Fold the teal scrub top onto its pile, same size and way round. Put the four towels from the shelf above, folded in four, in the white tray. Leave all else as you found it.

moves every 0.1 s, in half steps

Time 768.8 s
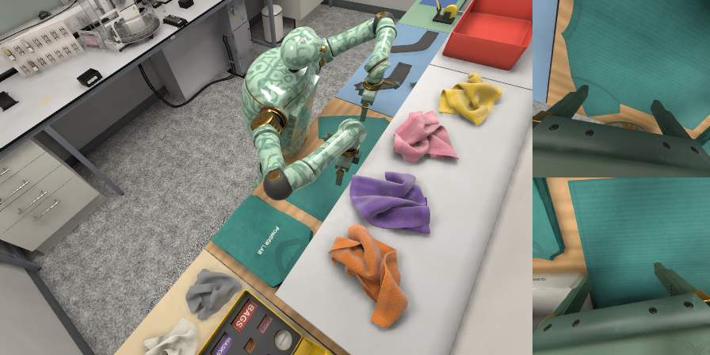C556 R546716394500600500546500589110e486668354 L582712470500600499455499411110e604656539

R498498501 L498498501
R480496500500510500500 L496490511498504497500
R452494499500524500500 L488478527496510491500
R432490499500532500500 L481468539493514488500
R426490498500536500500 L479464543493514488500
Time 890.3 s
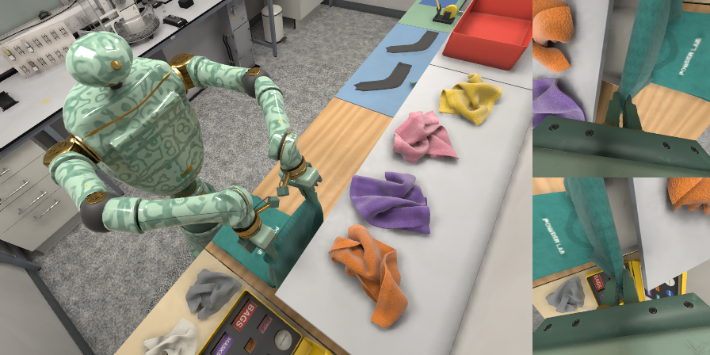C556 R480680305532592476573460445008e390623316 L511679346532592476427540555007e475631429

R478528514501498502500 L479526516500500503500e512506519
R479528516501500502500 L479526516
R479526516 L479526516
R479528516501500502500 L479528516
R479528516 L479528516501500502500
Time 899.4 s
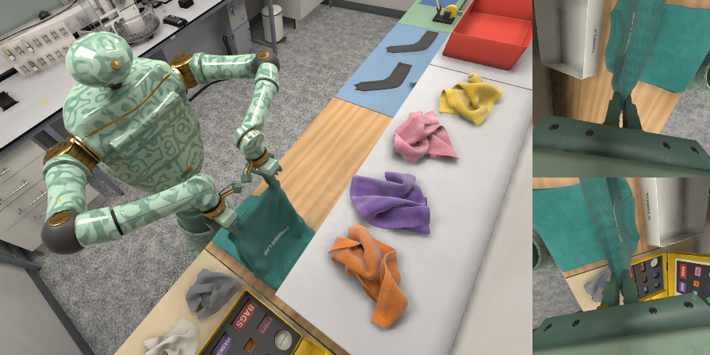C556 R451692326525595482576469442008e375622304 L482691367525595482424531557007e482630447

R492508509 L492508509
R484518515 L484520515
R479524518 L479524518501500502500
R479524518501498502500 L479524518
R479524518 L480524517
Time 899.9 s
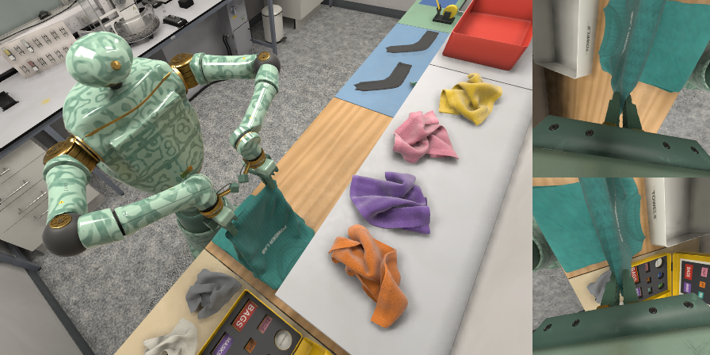C556 R447697330525595482576469443008e375624304 L478696370525595482424530558007e483632449

R479524516 L480524517
R479524516 L479524518
R479524518501500502500 L479524518500500503500
R479524518 L480524517
R479526518 L480524517
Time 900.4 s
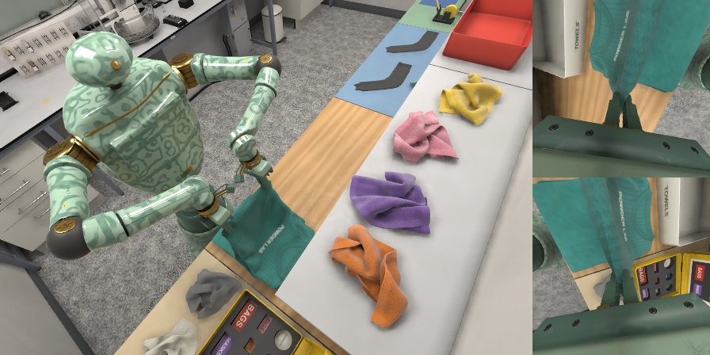C556 R443703334524596483576471442008e375627303 L473702374524595482424530558007e483635451

R482526516 L480526517
R481526514501500502500 L481526514501498502500
R482528513 L482528513
R482530513 L481528512501500502500
R482528513501500502500 L482528513
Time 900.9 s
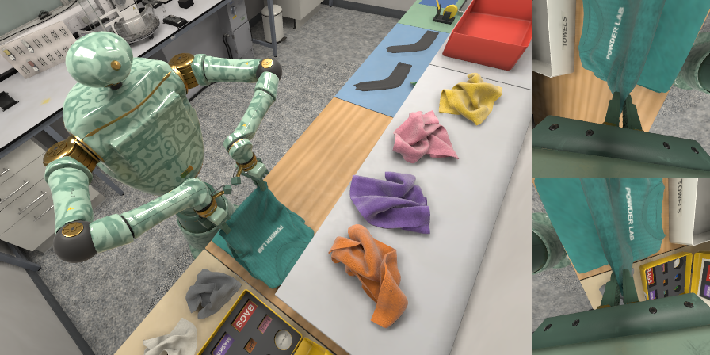C556 R438710337523596483576471442008e375631303 L469710378523596483423529557007e484639452

R481528514 L481528514501500502500
R482528513500498503500 L481528514501500502500
R482528513 L482528513501500502500
R482528513501500502500 L482528513501500502500
R482528513 L482528513
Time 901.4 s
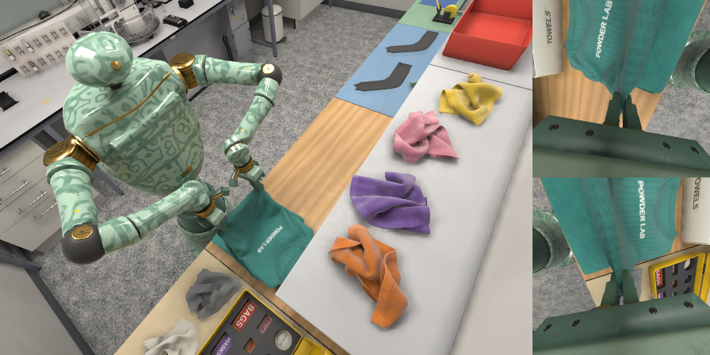C556 R433719341522596483577473442008e376636303 L464718382522596484423527558007e483644452

R481528512501500502500 L482528513501500502500
R481528512501500502500 L482528513
R482528513 L484528512
R484530512501500502500 L483530510
R486530511 L483530510501500502500
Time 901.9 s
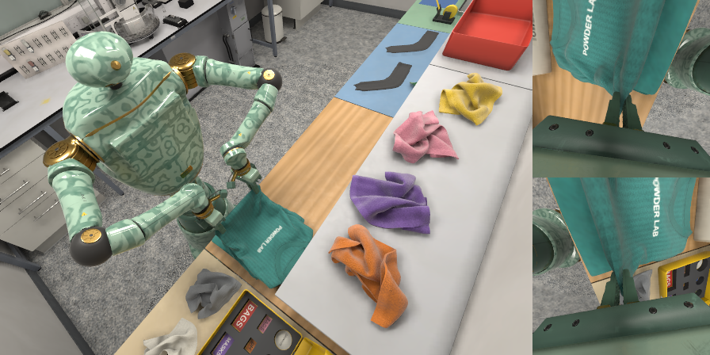C556 R429727344520597484577474442008e377641303 L460726385521597484423526558007e483649452

R486530511 L484530512
R486530511 L486530511
R484530512 L486530511
R486530511501498502500 L486530511
R483530510 L484530512500498503500
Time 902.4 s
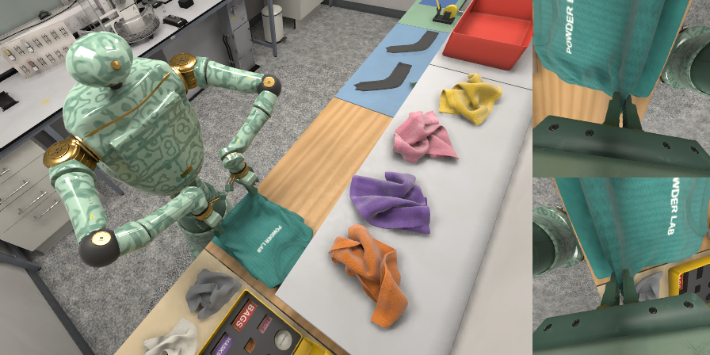C556 R425735347520597485577475442008e378647304 L456734388520597485423525559007e482655452

R484530509 L486530511
R486528511 L486528511501500502500
R492516506 L490518507
hold
R498500501
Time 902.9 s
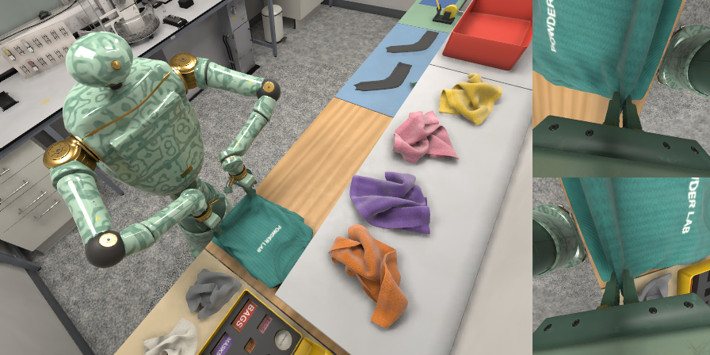C556 R422741349519597485578476442008e378651305 L453740390519597486423524558007e481659452

hold
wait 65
L498500501
R496508501 L494508502
R492516503 L492516503
R491520504 L491520504
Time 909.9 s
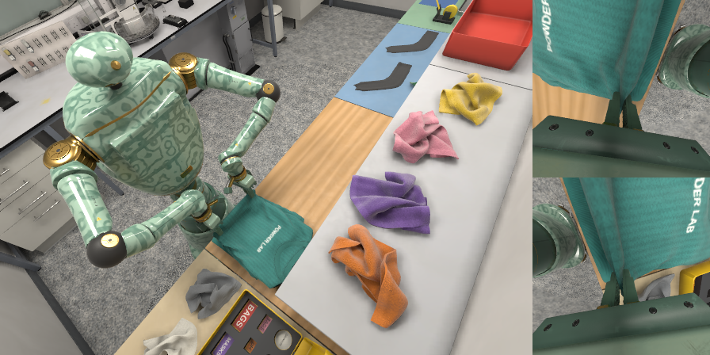C556 R422743349519597485578475442008e378652305 L452742390519597486422524558007e480660452

R490520507 L492520506
R490522507 L490520507
R492520506 L489520506
R491520504 L491520504
R491520504 L492520506
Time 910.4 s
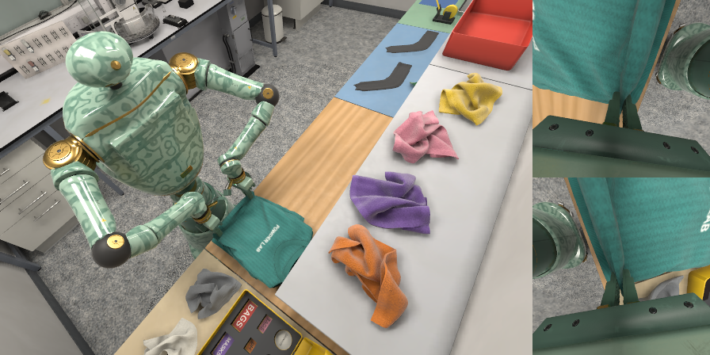C556 R420748351519597485578475442008e377657306 L450747391519597486423524558007e479664452

R492520506 L492522506
R492520506 L492520506
R492514503 L494512505
L497504502
hold
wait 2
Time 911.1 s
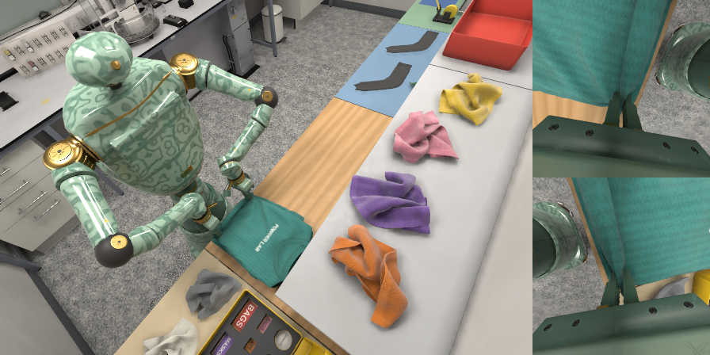C556 R418752352520597485578475442008e377659307 L449751392520597485423524558007e478667452

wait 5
R497502500501500502530 L498500501500500500531
R494502502 L495500504
R491504504 L494500505
R490500507501502502500 L492498506
R490498510502502503500 L489498508501500502500
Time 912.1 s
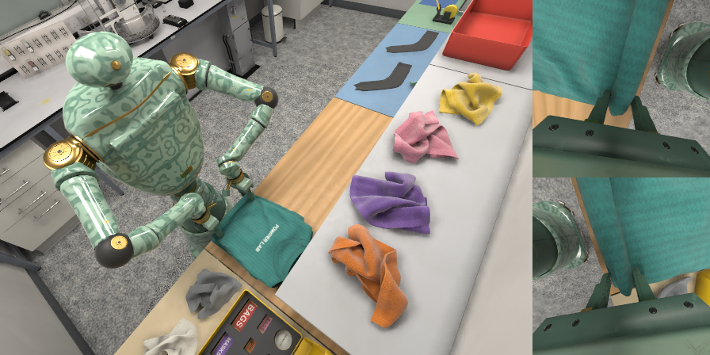C556 R417752352520597485578475442038e377660307 L448751393520597485423524558038e478667452

R487496510502500503500 L487498510502500503500
R484496512504500505500 L486496511504500505500
R479496516505500506500 L481494514506500508500
R476494518507500510500 L476494518507500510500
R473494520508500511500 L473494520508500511500
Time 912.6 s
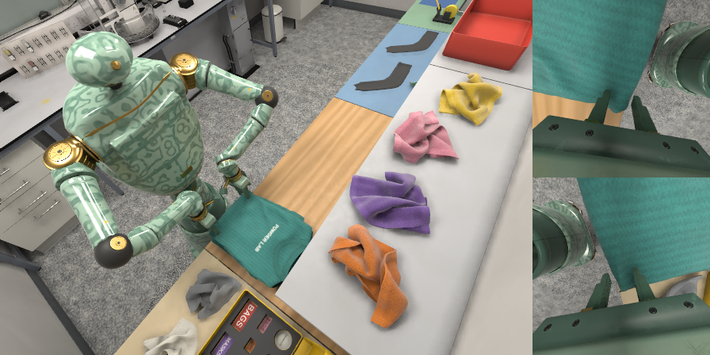C556 R412751356514598489579482441038e376660307 L443750396514598489421518559038e478667452

R474490519508500511500 L473490520508500511500
R482474513508500511500 L482474513508500511500e508476494
R494456505507500510500 L494458505507500510500
R500446500506500508500 L502448499506500508500
R500448497506500508500 L503448498506500508500
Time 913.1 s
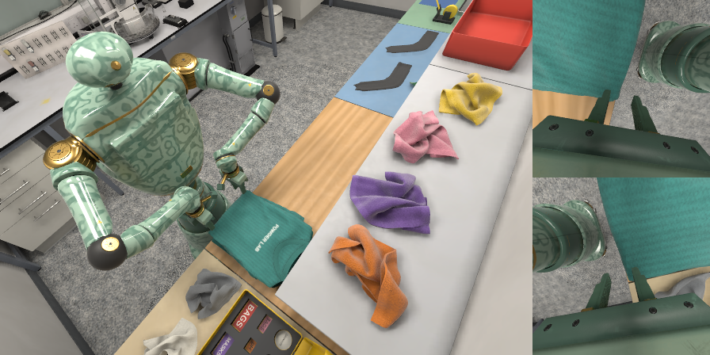C556 R409743358505600496580494440038e375655304 L440742399505600496420507560038e480660452

R502466499 L502466499
hold
L498498501
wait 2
L500500500
R500500500 L502502499
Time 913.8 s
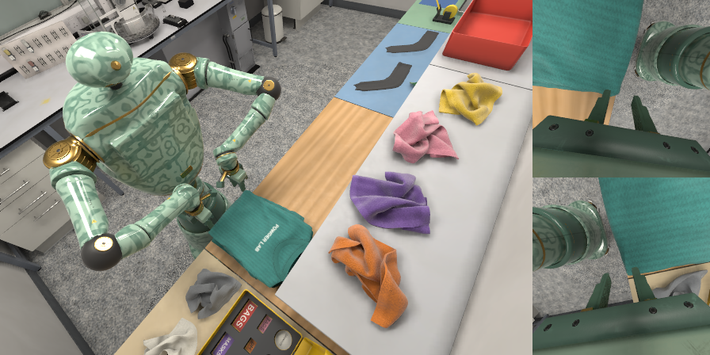C556 R409739358503600498580496440038e375652304 L440738399503600498420504560038e481657452

R502502499 L502502499
hold
hold
hold
R517468482498492501500 L516472488
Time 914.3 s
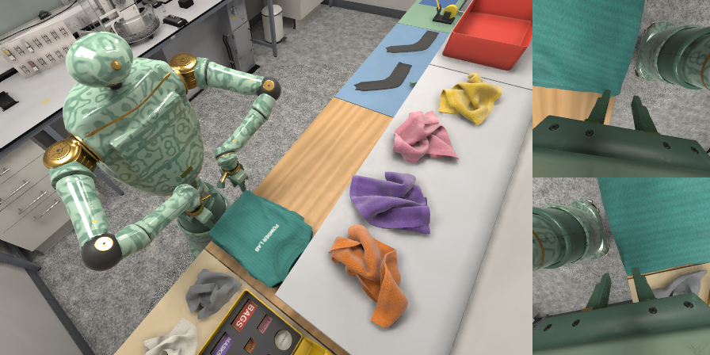C556 R409739358503600498580496440038e375652304 L440738399503600497420504560038e481657452

R537436463497484500500 L534442475501500502500
R547422453498482497500 L543428468
R544424455498482497500 L542430469504500502500
R544424455496482498500 L540432470
R545424454496482498500 L539430469501500502500
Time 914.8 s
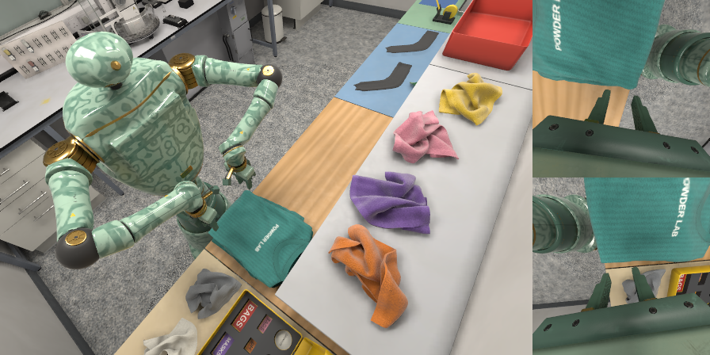C556 R420721347505600496588493453038e373636301 L450721391501600499420502560038e483644451

R545424454496482498500 L540432470501500502500
R545424454496480498500 L539432469
R548426454494478495500 L530438470
R552428456491474494500 L522444473
R554428455488472494500 L519448476
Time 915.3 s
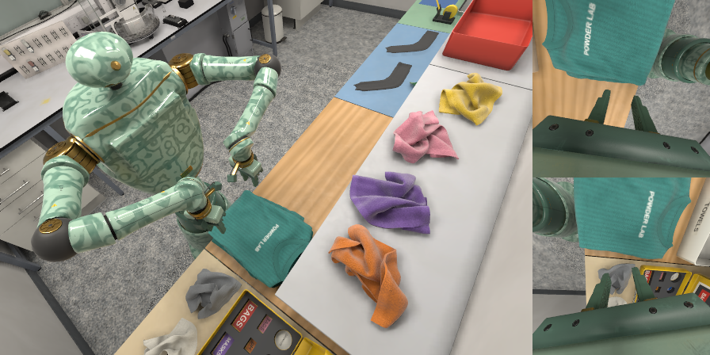C556 R434699334510599492596488474038e371623301 L459703383500600500420501560038e483634450

R555428457488472494500 L519448476
R554428455488472494500 L519448476
R554426455490470493500 L519448476
R555426457490470493500 L519448476
R553428458490472493500 L519448476
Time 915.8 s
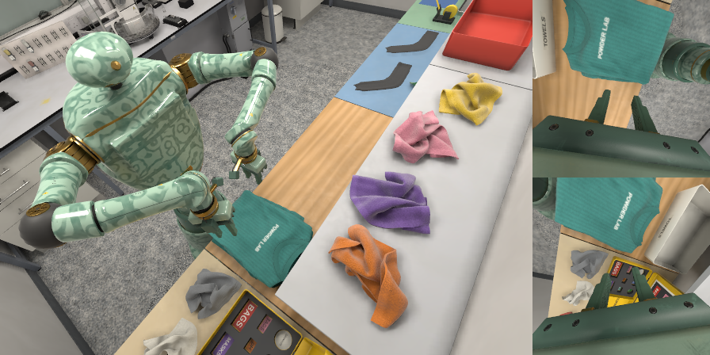C556 R449680322519597486598481502038e372613305 L464689376500600500420501560038e481626446

R553428458488472494500 L519448476
R555426457488472494500 L519448476
R555426457490472493500 L518446474
R555426457488470491500 L519446476
R555428457487470492500 L519448476
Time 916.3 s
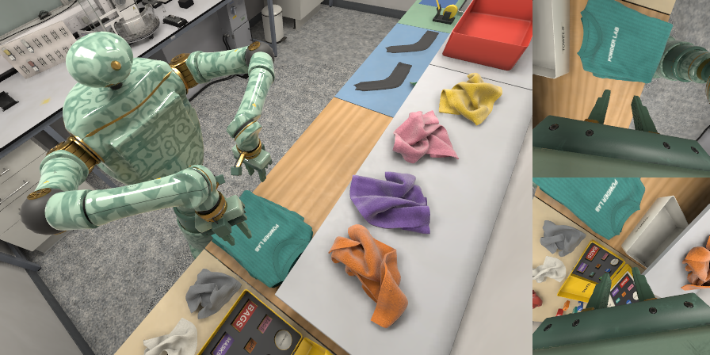C556 R461662311527595483594478526038e375607310 L469677370500600499420501560038e479619442

R553426458488472494500 L519448476
R555426459490472493500 L519448476
R551430462490472493500 L518450477
R531456474491482494500 L509468486
R510484490 L502488496502500499500
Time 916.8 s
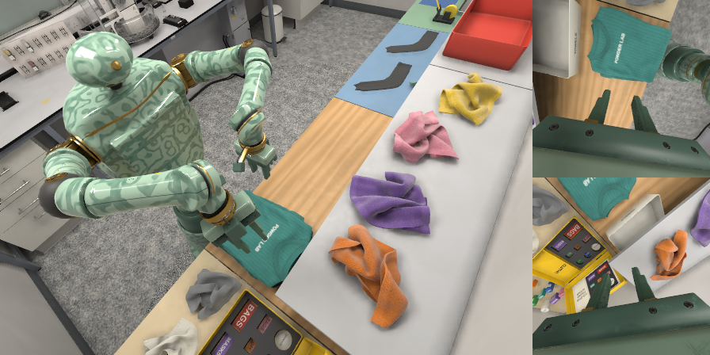C556 R474645301536592482584477549038e383605317 L473664364500600499420501560038e475613437

hold
hold
hold
hold
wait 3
L514526505500500500538
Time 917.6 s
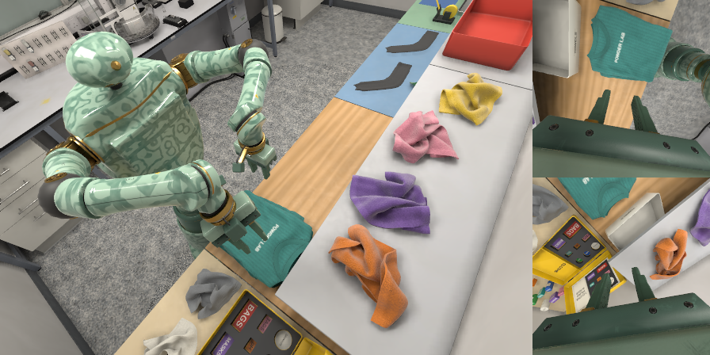C556 R474645301536591481584477549038e383605317 L473664364501600500420501560038e475613436

L526552505
L532566506
L532564506
L532564506
L532564506
